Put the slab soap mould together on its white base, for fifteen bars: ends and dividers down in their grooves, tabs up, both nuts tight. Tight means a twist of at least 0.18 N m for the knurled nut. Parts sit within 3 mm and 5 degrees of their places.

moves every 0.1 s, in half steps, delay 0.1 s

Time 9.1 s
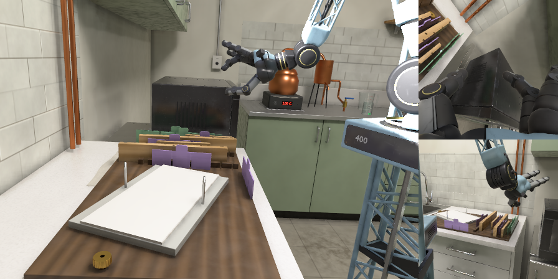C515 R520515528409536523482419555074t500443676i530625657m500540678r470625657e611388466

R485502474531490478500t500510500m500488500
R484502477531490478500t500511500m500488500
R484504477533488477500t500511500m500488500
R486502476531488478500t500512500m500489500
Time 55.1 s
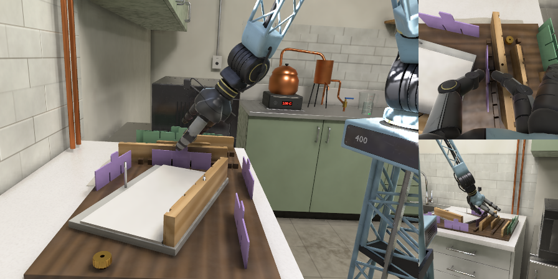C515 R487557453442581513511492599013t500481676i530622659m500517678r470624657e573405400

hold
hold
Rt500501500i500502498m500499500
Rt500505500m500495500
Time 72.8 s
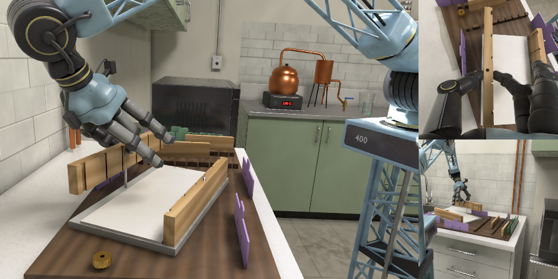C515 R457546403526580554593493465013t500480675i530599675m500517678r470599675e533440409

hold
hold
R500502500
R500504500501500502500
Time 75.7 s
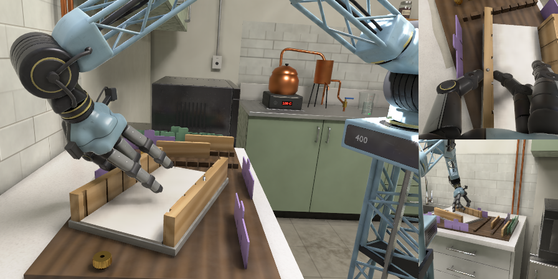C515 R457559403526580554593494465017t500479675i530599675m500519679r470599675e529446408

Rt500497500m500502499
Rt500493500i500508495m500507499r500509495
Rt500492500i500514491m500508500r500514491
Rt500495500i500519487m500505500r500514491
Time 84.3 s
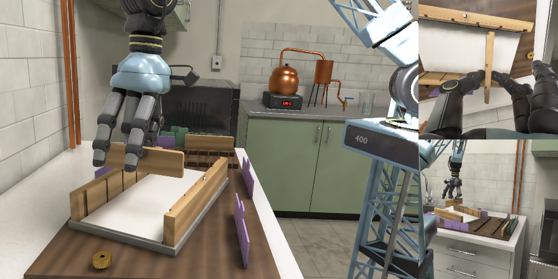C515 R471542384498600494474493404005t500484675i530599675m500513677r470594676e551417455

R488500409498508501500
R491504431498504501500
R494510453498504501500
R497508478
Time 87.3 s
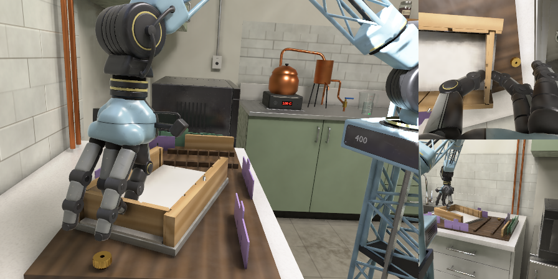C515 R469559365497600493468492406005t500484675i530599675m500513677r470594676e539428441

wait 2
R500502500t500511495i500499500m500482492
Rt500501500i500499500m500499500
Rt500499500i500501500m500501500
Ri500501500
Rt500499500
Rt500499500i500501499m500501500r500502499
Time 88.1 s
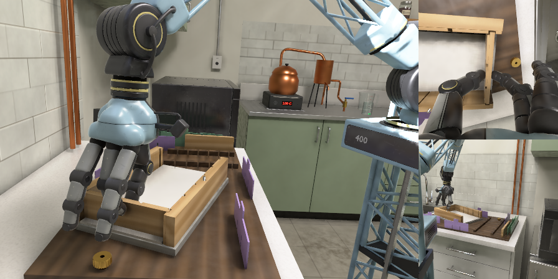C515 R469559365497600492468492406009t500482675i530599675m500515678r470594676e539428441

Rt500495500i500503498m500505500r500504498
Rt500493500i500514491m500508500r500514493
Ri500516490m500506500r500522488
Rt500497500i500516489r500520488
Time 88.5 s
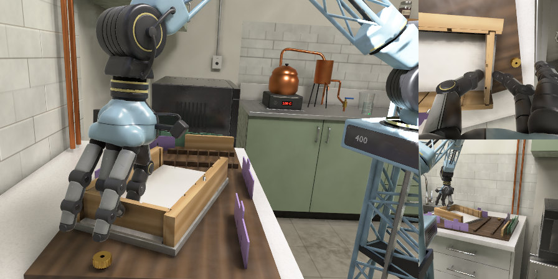C515 R469559365497600492468492406022t500476675i530610668m500521678r470608669e538428441

R500488500i500513490r500515489
R501468502i500509493r500508493
R506450515501498502500i500506495r500505495
R515442539r500503497
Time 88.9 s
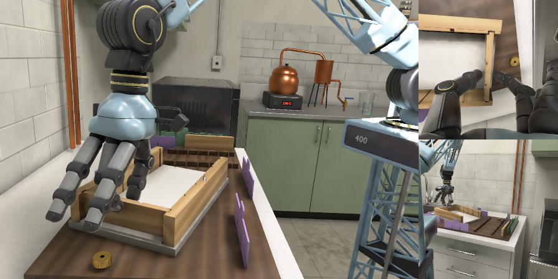C515 R469556365497600492468492406023t500475675i530623659m500522678r470622659e540427441

R525454568500496500500
R534476591499494498500i500501499
R540496606501492497500e543472572
R542502610501492497500e545474571
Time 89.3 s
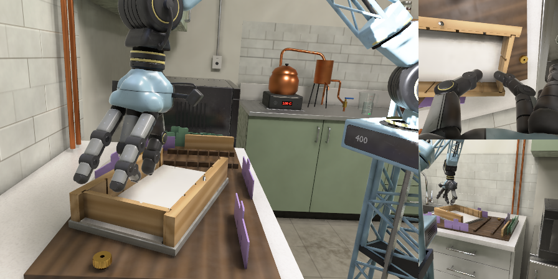C515 R475548380496600492472492404024t500475675i530624657m500522678r470624657e548419450

R540502611502492499500e547474567
R542500610502494499500
R541502608502494499500
R541500608501492497500
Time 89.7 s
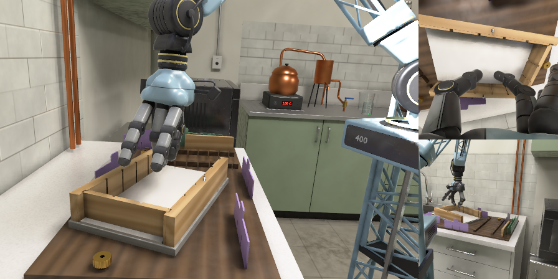C515 R483549402497600493477492403024t500475675i530624657m500522678r470624657e558413463

R541500608501492497500
R540502611502494499500
R542502610500494500500
R542502610500492500500
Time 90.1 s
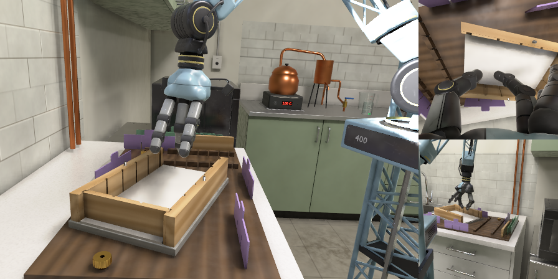C515 R492549424497600493482493402024t500475675i530624657m500522678r470624657e569408474

R542500610501492497500e555492554
R541502608501492497500e554494553
R541502608502494499500e556494549
R541500608502494499500
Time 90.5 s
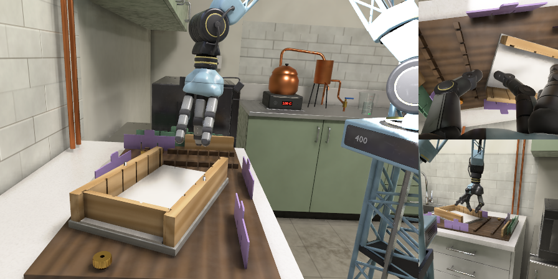C515 R500549446498600492488492401024t500475675i530624657m500522678r470624657e581406485

R541500608502492499500
R539502609502492499500
R542502610502494499500
R544502608502494499500
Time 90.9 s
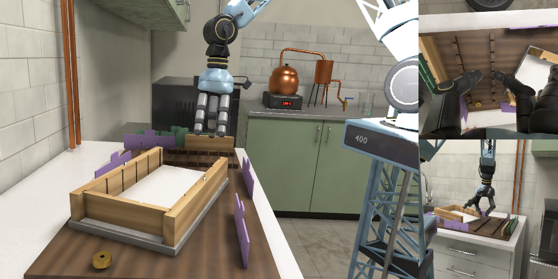C515 R508549468499600493493493401024t500475675i530624657m500522678r470624657e593405494

R541500608502494499500
R539502609502492499500
R539504605500492500500e550512541
R537510596500494500500e544516542
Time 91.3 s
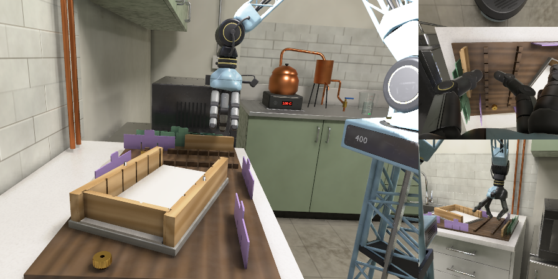C515 R516550490499600493498493400024t500475675i530624657m500522678r470624657e604406501

R530520574502496499500e527518535
R516532545
R505532518
R501518504
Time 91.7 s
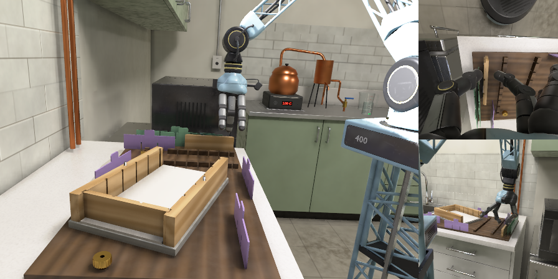C515 R522554503500600493501493400024t500475675i530624657m500522678r470624657e610409509

hold
R502500499
hold
R500502500
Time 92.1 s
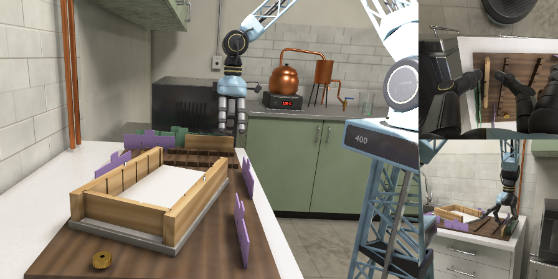C515 R522556503500600493500493400024t500475675i530624657m500522678r470624657e609410510

R499512498
R499522498
R500530500
R500528500
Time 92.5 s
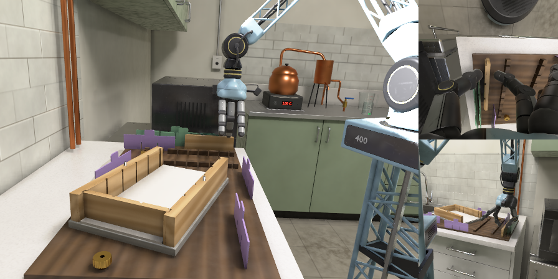C515 R521559503500600493500493400024t500475675i530624657m500522678r470624657e607411511

R502526499
R499520498
R500512500
hold
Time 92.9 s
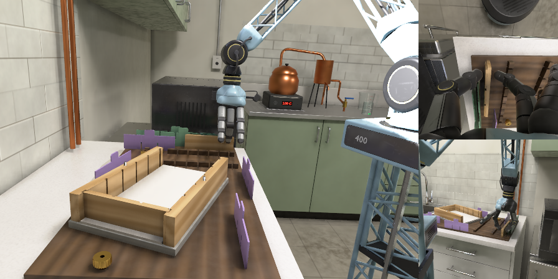C515 R521564503500600493500493400024t500475675i530624657m500522678r470624657e605414513

hold
Rm500499500
Rt500504500m500496500
hold
Rm500496500
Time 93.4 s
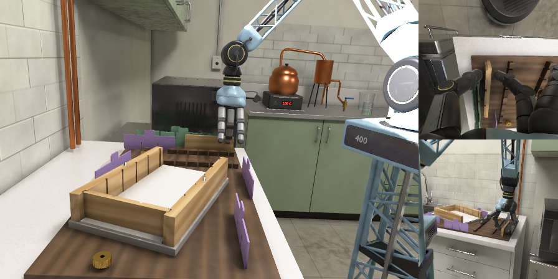C515 R522564503500600493500493400022t500476675i530624657m500521678r470624657e604414513

Rt500504500m500496500
Rm500496500
Rt500504500m500496500
Rt500504500m500496500
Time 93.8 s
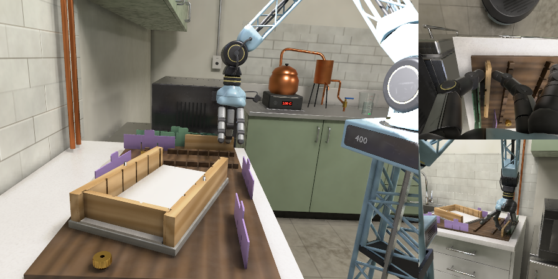C515 R522564503500600493500493400012t500481675i530624657m500516678r470624657e604414513

Rt500501500m500499500
Rt500507497i500497503m500487494r500498502
Rt500515493i500493506m500474487r500494505
Rt500522489i500493506m500465480r500493506
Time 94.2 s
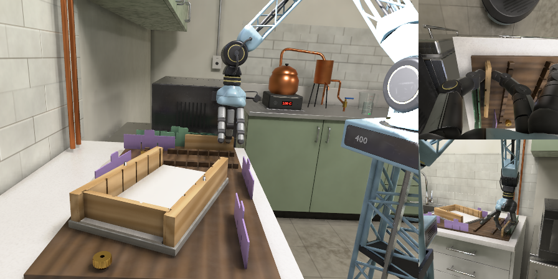C515 R522564503500600493500493400007t500483675i530623658m500513677r470623658e604414513

Ri500492506m500467481r500492506
R500492500t500522490i500492506m500467482r500492506
R500484500i500492506r500492506
R500472500i500492505r500492505
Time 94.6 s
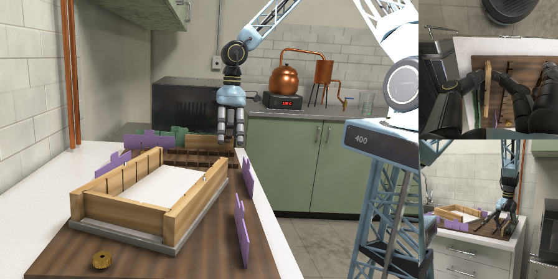C515 R522563503500600493500493400005t500484675i530613666m500513677r470614665e604414513

R500464500i500492505r500492505
R500448500i500492505r500492505
R500440500i500492505r500492505
R500442500r500492504
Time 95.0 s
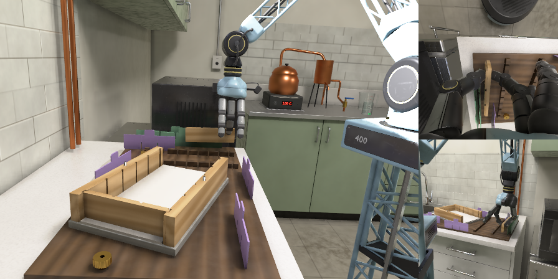C515 R522555503500600494500494400005t500484675i530604672m500513677r470604672e608410510

R500456500
R500476500500500500500r500495502
R500492500
hold
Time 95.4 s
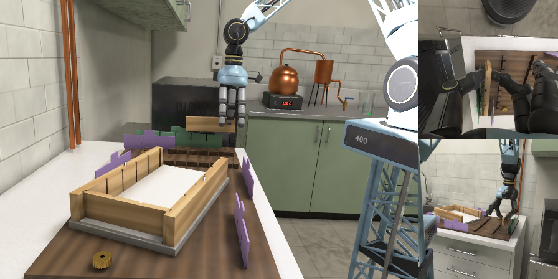C515 R522547503500600494500494400005t500484675i530599675m500513677r470596675e612406505

hold
hold
R497494495500494500500
R492488489500484500500
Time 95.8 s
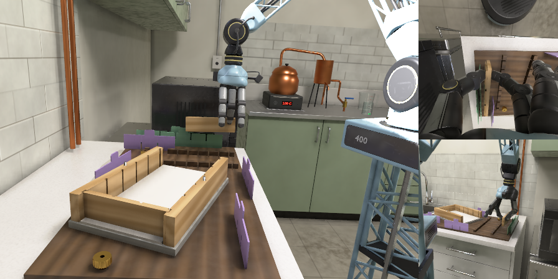C515 R522547503500600494501494400005t500484675i530599675m500513677r470596676e612406505

R485488479500474500500e498508511
R482494474500468500500e493514517
R477498470500462500500
R476498468498460501500
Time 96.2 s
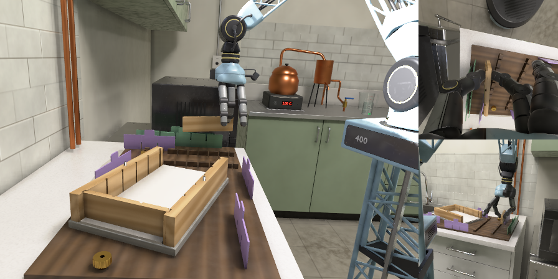C515 R519545499501600494519494402005t500484675i530599675m500513677r470596676e611408507

R477498467499460503500
R478498469499460503500
R477496467500460500500
R476496466500460500500
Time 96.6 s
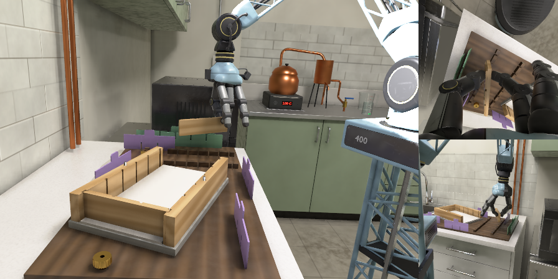C515 R514545492502600494546494412005t500484675i530599675m500513677r470596676e608411510

R477498467498460501500
R477498467498458501500
R477498467498460501500
R476496466500460500500
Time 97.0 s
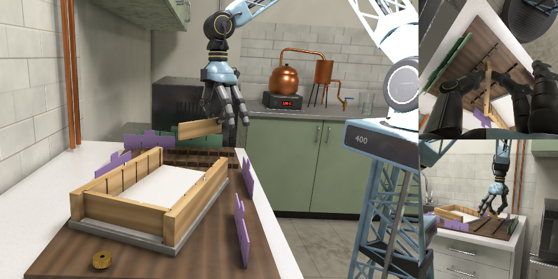C515 R509545486504600494570493429005t500484675i530599675m500513677r470596676e603415513

R478496464501460502500
R477498467500460500500e473524517
R477498467498460501500
R476498468498460501500
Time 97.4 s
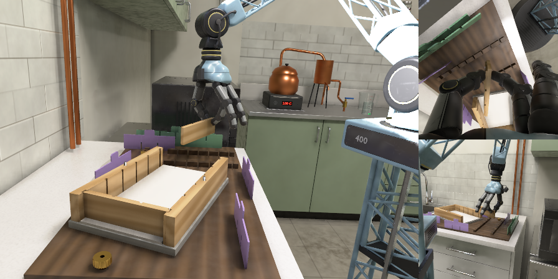C515 R505544479505600496587493451005t500484675i530599675m500513677r470596676e597419515

R477498467498458501500
R478498464500458500500
R477498467500460500500
R477498467500460500500
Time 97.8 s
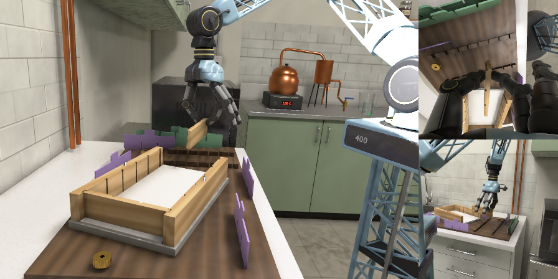C515 R500544472506600497597493478005t500484675i530599675m500513677r470596676e591424518

R477496467498460501500
R477498467498460501500
R477498467500460500500
R477498467500460500500
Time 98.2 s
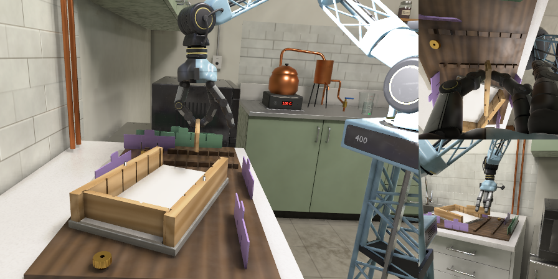C515 R495543466507600498600493506005t500484675i530599675m500513677r470596676e585428518

R476496466500460500500
R477496467498460501500e465528502
R477496467500460500500e464528501
R477498467500460500500
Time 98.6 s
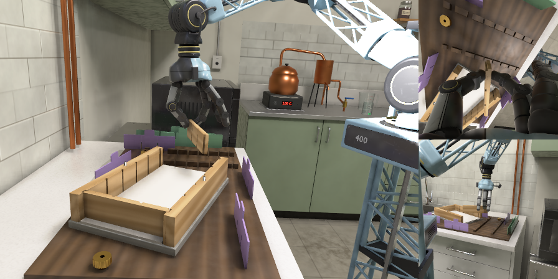C515 R491543459507600500594493534005t500484675i530599675m500513677r470596676e578433518

R478498464500458500500
R478498464500458500500
R477498467500460500500
R477498467499460498500
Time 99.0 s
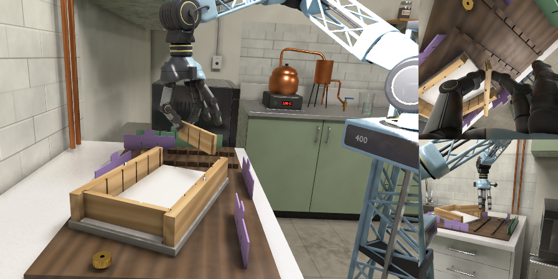C515 R486542452507600502580493560005t500484675i530599675m500513677r470596676e570438517

R477498467499460498500
R477496467500460500500
R479498466500460500500
R479496466498460501500
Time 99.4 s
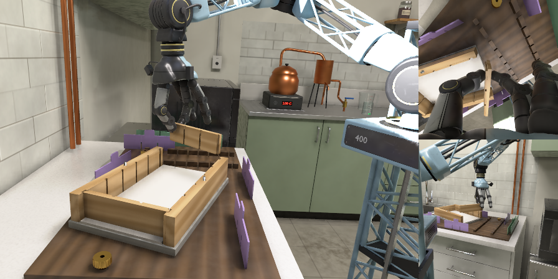C515 R481542446507600504560492580005t500484675i530599675m500513677r470596676e563442515

R478498469498462501500
R482500474500466500500
R485504479500474500500
R490508482500482500500
